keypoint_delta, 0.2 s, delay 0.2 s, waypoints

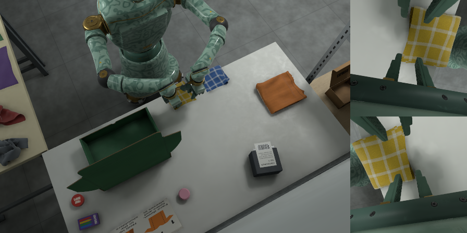R -56 1347 617, 19 98 7, 45 -2 -89, 29. L 20 1347 661, -18 98 -9, -45 0 89, 29. Base. Camera 2210, -4 93 37, 100 5 0

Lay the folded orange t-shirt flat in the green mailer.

R489469520516503472515490473 L489468521516505471516491472 B500500500
